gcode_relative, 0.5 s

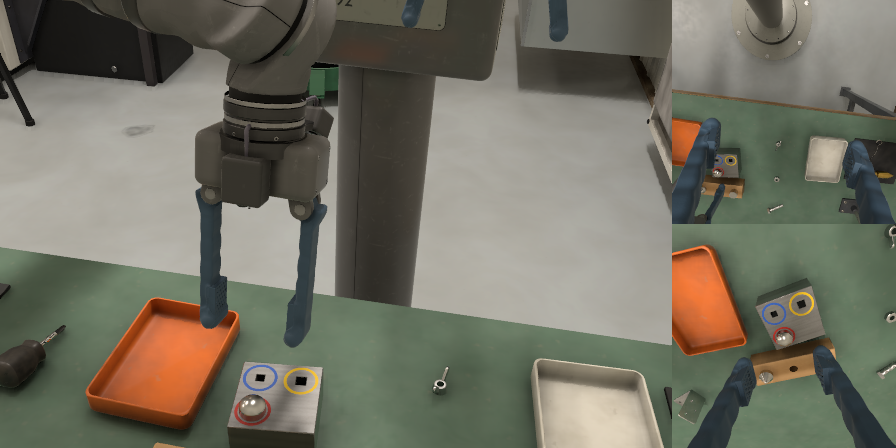R 565 -1 139, 26 0 -97, 1 100 0, 60. L 307 146 332, 0 0 -100, -3 100 0, 124. Camera 958 172 538, -79 -21 -58, -26 96 1

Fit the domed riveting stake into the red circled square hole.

M2
